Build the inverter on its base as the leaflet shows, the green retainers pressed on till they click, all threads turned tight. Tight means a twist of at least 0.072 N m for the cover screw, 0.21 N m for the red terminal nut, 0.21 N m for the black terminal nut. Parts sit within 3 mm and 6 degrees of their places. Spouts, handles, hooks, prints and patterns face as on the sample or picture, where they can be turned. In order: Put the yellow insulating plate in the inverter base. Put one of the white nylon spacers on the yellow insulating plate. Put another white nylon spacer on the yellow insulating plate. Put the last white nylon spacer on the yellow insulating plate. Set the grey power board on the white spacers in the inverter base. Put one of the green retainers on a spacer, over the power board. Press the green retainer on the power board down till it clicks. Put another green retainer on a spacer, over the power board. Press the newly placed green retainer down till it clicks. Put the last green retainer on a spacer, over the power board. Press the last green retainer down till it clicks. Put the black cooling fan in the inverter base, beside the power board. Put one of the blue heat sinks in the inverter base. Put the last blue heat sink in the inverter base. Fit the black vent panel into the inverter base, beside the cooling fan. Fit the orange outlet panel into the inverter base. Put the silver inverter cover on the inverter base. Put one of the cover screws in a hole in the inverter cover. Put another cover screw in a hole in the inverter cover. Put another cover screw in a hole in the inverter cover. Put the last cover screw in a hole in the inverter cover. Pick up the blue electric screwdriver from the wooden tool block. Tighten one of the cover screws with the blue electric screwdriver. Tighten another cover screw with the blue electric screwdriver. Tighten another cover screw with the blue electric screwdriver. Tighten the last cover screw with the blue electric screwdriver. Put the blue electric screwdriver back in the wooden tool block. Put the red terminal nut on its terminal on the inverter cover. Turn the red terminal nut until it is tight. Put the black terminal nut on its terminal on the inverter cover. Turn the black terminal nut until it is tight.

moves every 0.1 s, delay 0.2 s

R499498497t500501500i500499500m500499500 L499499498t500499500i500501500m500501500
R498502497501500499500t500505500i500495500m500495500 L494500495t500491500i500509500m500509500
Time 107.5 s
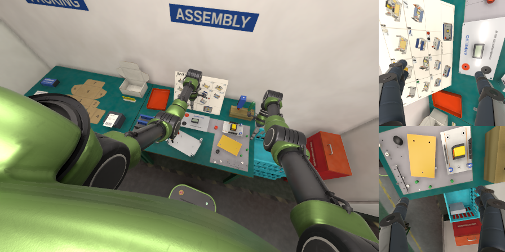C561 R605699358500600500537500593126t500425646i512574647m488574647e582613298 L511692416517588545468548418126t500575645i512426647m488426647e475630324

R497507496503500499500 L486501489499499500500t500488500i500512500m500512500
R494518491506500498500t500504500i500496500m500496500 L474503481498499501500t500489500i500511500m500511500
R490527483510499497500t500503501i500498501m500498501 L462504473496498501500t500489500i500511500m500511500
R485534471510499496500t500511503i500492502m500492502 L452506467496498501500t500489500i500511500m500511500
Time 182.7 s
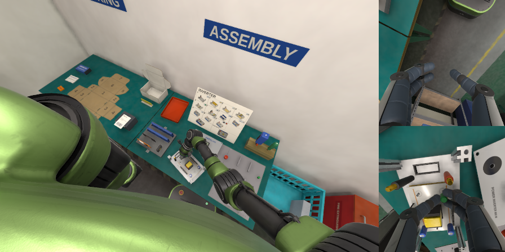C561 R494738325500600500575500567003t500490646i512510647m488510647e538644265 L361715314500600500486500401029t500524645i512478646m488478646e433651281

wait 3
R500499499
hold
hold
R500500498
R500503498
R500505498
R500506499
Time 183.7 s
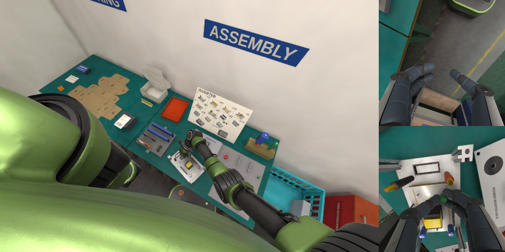C561 R494738325500600500575500567003t500490646i512510647m488510647e538644266 L361715314500600500486500401029t500524645i512478646m488478646e433651281

R500506499
R501506499
R501507499501499500500
R501507499
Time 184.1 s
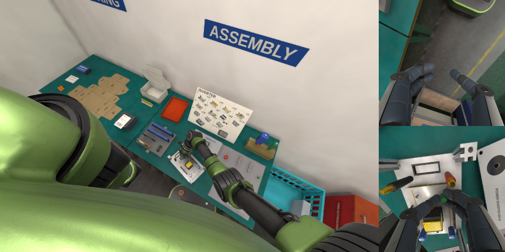C561 R494740325500600500575500567003t500490646i512510647m488510647e538643267 L361715314500600500486500401029t500524645i512478646m488478646e433651281

R501506498
R500504498500500500500
hold
R501501499
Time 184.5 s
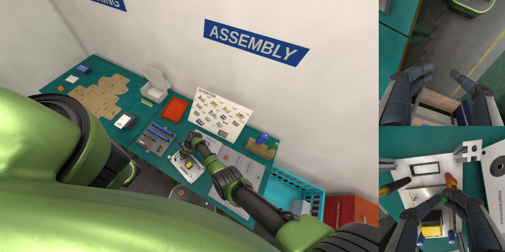C561 R494743325500600500574500567003t500490646i512510647m488510647e537642268 L361715314500600500486500401029t500524645i512478646m488478646e433651281

R501499499
hold
hold
hold
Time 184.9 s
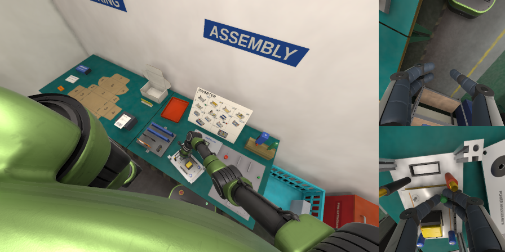C561 R494743325500600500574500567002t500490646i512510647m488510647e537642269 L361715314500600500486500401029t500524645i512478646m488478646e433651281

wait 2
Rt500502499i500498499m500497499
Rt500501500i500499500m500499500
Rt500499500i500501500m500501500
Rt500498500i500503500m500503500
Rt500496500i500504500m500504500
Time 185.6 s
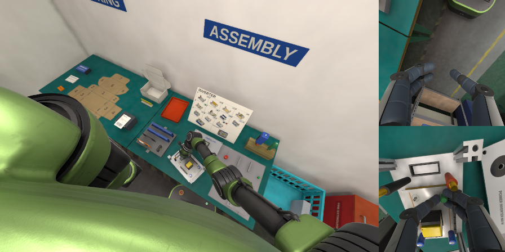C561 R494743325500600500574500567003t500490646i512510647m488510647e537642269 L361715314500600500486500401029t500524645i512478646m488478646e433651281

Rt500494500i500507500m500507500
Rt500493499i500509499m500508499
Ri500505499m500505499
Ri500502500
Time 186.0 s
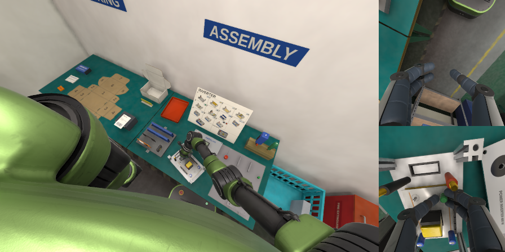C561 R494743325500600500574500567011t500486646i512514647m488514647e537642269 L361715314500600500486500401029t500524645i512478646m488478646e433651281

Rt500499500
R500496499
R500488499
R503483501
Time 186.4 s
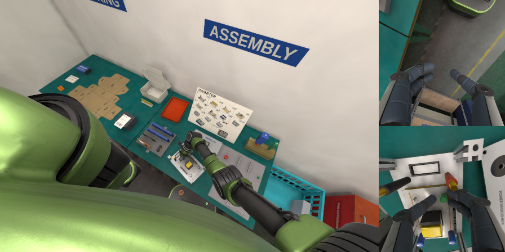C561 R494743325500600500574500567021t500481645i512519647m488518646e537642269 L361715314500600500486500401029t500524645i512478646m488478646e433651281

R509483506
R514489509
R513497509
R509503506
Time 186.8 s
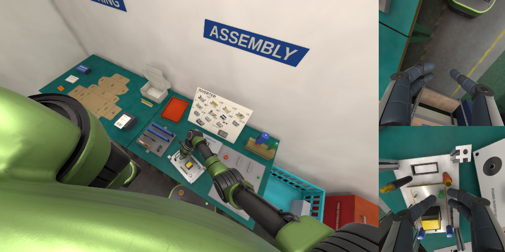C561 R495738326500600500574500567021t500481645i512519647m488518646e538643266 L361715314500600500486500401029t500524645i512478646m488478646e433651281

R504507503
R502507500
R501508498
R501510498
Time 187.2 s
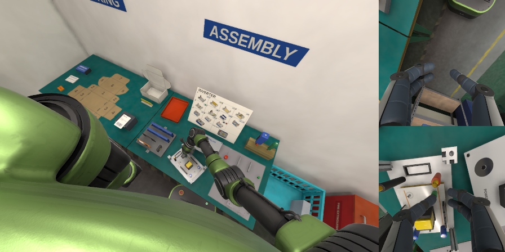C561 R498739328499600500574500567021t500481645i512519647m488519646e539642269 L360715314500600500486500401029t500524645i512478646m488478646e432651281

R502512499
R502513499
Rt500498502
Rt500498503
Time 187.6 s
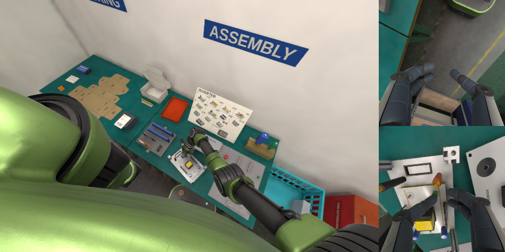C561 R498740329499600499574501567019t500482644i512519647m488519646e538641272 L361715315500600500486500401029t500524645i512478646m488478646e432651282

R503512500
Rt500497504
Rt500496504
hold
R503506500t500495504
R504497499502501498500t500492504i500502500m500502500
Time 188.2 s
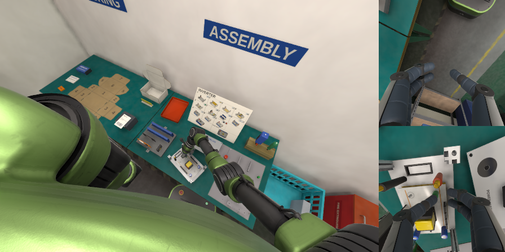C560 R497740330498600499574502567019t500483644i512519647m488519646e538640273 L360715315500600500486500401029t500524645i512478646m488478646e432651282

R510490495502503498500t500491504
R519484488501505498500i500502500m500502500
R532477479501507499500t500496500
R543474471501510500500t500502498
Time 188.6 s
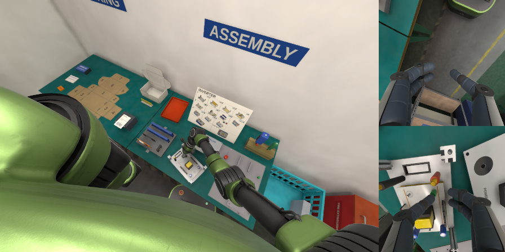C561 R499738328499600499575501566027t500476648i512520647m488520646e539642268 L360715314500600500486500401029t500524645i512478646m488478646e432651280

R553476465501512500500t500504497
R559481463500514500500
R562489462500514499500
R562495462500514499500
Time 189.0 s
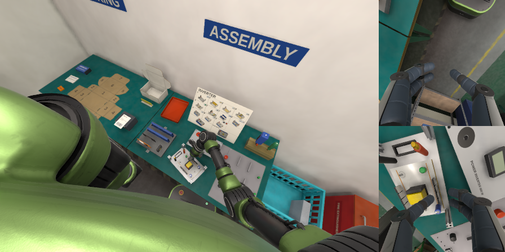C561 R513730319499600501582500557027t500477646i512521647m488521646e548651251 L361715314500600500486500401029t500524645i512478646m488478646e433651281

R563498462500515499500
R563499461500515500500
R563500460500515500500
R563500460500514499500
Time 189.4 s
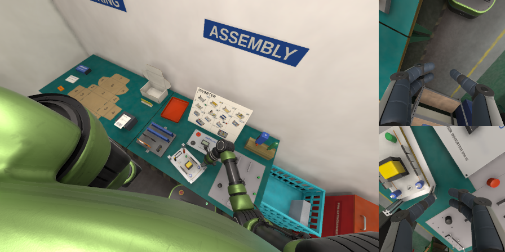C561 R534728307500600501590500543026t500478645i512521647m488521646e555654232 L360715314500600500486500401029t500524645i512478646m488478646e432651281

R563501461499514499500
R563501462499515499500
R563504462500515499500
R563508462500515499500
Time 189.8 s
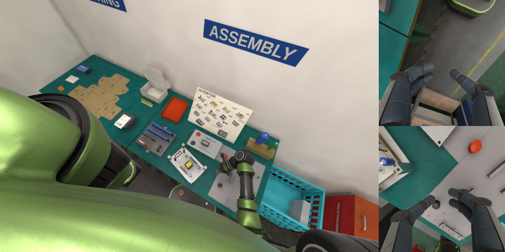C561 R555728295499600500596501527026t500478645i512521647m488521646e554654218 L360715314500600500486500401029t500524645i512478646m488478646e432651281

R563513461500514499500
R562517462499514499500
R561519462499514499500
R561520463499514499500
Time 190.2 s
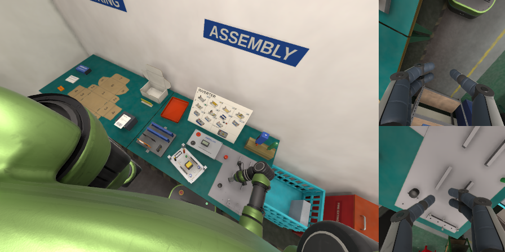C561 R575731282499600501599501510026t500478645i512521647m488521646e548653214 L360715314500600500486500401029t500524645i512478646m488478646e432651281

R557519465500513499500
R552518469500512499500
R542514475499509499500
R532511481499507499500
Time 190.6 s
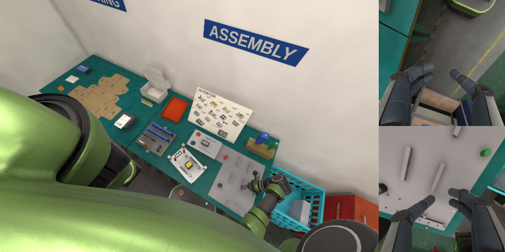C561 R594737270499600501600501494026t500478645i512521647m488521646e547654219 L360715314500600500486500401029t500524645i512478646m488478646e432651281

R520506488
hold
R504501497
hold
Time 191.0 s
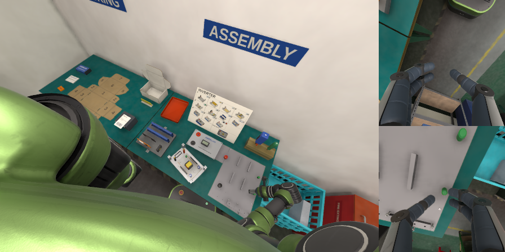C561 R604740264500600500599500487026t500478645i512521647m488521646e551654223 L360715314500600500486500401029t500524645i512478646m488478646e432651281

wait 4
R500500500
hold
hold
hold
R500507500
R500513500t500504500i500495500m500496500
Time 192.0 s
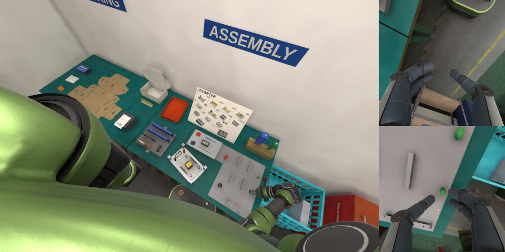C561 R605741264500600500599500487026t500478645i512521647m488521646e551654224 L360715314500600500486500401029t500524645i512478646m488478646e432651281

R500517500t500503499i500497499m500498499
R501516499t500503499i500497499m500498499
R501514499t500501500i500499500m500499500
R500511499t500502500i500498500m500498500
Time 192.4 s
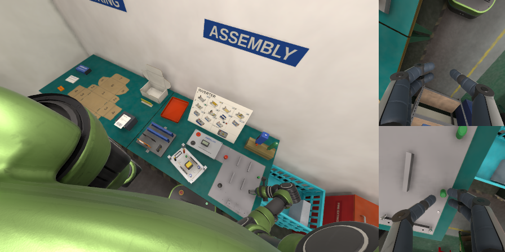C561 R605744264500600500599500487021t500480645i512518647m488519646e552654224 L360715314500600500486500401029t500524645i512478646m488478646e432651281

R500507499
Rt500499500i500499500m500501500
Rt500502500i500498500m500499500
Rt500500501i500500501m500499501
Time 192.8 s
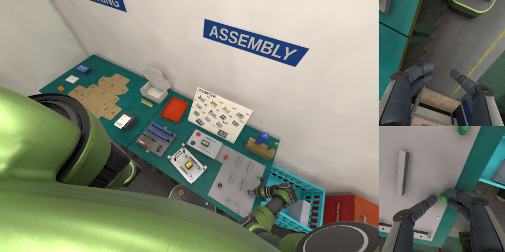C561 R605748264500600500599500486017t500482645i512516646m488517646e554654225 L360715314500600500486500401029t500524645i512478646m488478646e432651281

Rt500502500i500499500m500499500
Rt500502500i500497500m500498500
Rt500505500i500495500m500495500
Ri500495500m500496500
Rt500504500i500495500m500496500
Rt500505500i500495500m500495500
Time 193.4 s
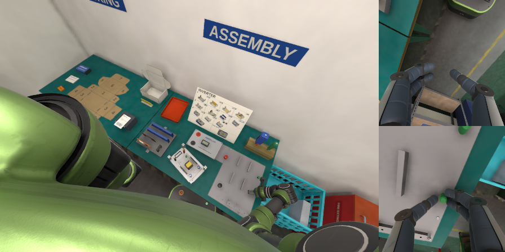C561 R605748264500600500599500487012t500485645i512513647m488515646e554654225 L360715314500600500486500401029t500524645i512478646m488478646e432651281

Ri500495500
Rt500501500i500499500m500499500
Rt500503498i500497498m500498499
hold
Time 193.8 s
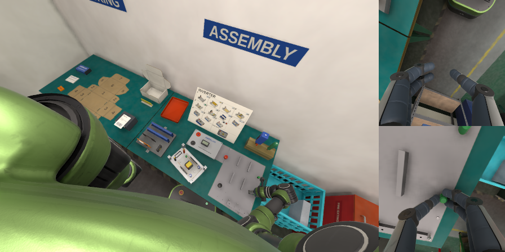C561 R605748264500600500599500487004t500489646i512509647m488511647e554654225 L360715314500600500486500401029t500524645i512478646m488478646e432651281

Rt500505498i500496498m500497498
Ri500496499m500497499
hold
hold
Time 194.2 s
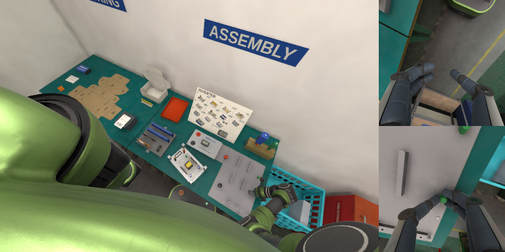C561 R605748264500600500599500487004t500489645i512509647m488511647e554654225 L360715314500600500486500401029t500524645i512478646m488478646e432651281

R499496499
R498492500
R492488502
R484487505
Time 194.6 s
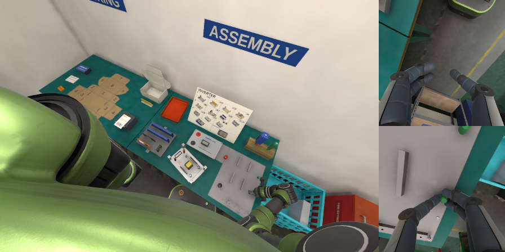C561 R605748264500600500599500487003t500490645i512509647m488511647e554654225 L360715314500600500486500401029t500524645i512478646m488478646e432651281

R472484509
R462481513
R451478516
R445476518
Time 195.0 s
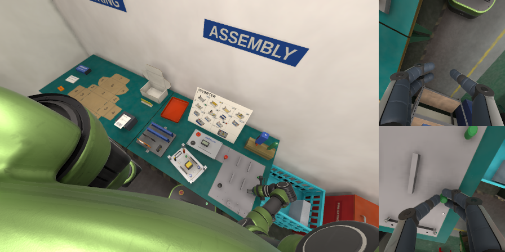C561 R600744266500600500599500486003t500490645i512509647m488511647e550654223 L360715314500600500486500401029t500524645i512478646m488478646e432651281

R441475519
R439476520
R437481520501501501500
R436487521
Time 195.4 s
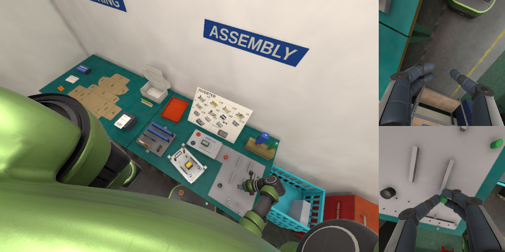C561 R583736272501600499599499487003t500490645i512509647m488511647e542653213 L360715314500600500486500401029t500524645i512478646m488478646e432651281

R435493521
R435497522
R435499522
R434500523
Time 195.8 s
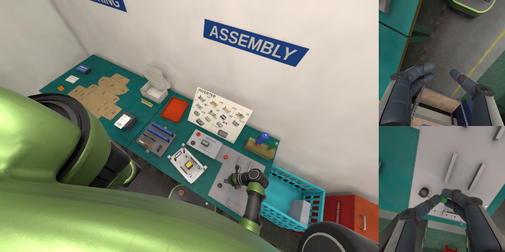C561 R562731280501600499599499486003t500490645i512509647m488511647e545651203 L360715315500600500486500401029t500524645i512478646m488478646e432651281

R434501523
R434502523
R435505523
R437510521
